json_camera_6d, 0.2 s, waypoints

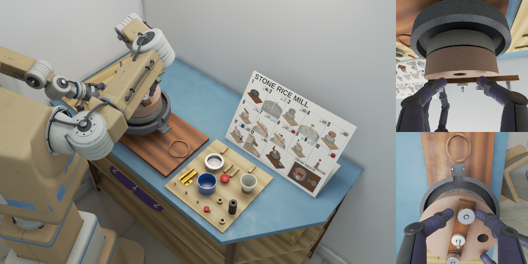R -190 -132 1431, 0 64 76, -71 54 -45, 33, tips 0 -22 145, 0 27 147. L -299 -133 1449, 69 5 72, -52 -65 55, 50, tips 0 33 146, 0 -33 147. Base. Camera 1229, 0 -64 -77
{"right": {"position": [-0.190, -0.132, 1.431], "rotation": [0.699, 0.546, -0.461, -0.715, 0.535, -0.450], "gripper": 0.033, "thumb": [0.000, -0.022, 0.145], "index": [0.000, 0.027, 0.147]}, "left": {"position": [-0.299, -0.133, 1.449], "rotation": [-0.498, 0.754, 0.428, -0.519, -0.655, 0.550], "gripper": 0.050, "thumb": [0.000, 0.033, 0.146], "index": [0.000, -0.033, 0.147]}, "base": [0.000, 0.000, 0.000]}

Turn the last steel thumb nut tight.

{"right": {"position": [-0.185, -0.137, 1.435], "rotation": [0.699, 0.549, -0.458, -0.715, 0.537, -0.447], "gripper": 0.017, "thumb": [0.000, -0.022, 0.145], "index": [0.000, 0.020, 0.145]}, "left": {"position": [-0.299, -0.133, 1.449], "rotation": [-0.498, 0.754, 0.428, -0.519, -0.654, 0.550], "gripper": 0.050, "thumb": [0.000, 0.033, 0.146], "index": [0.000, -0.033, 0.147]}, "base": [0.000, 0.000, 0.000]}
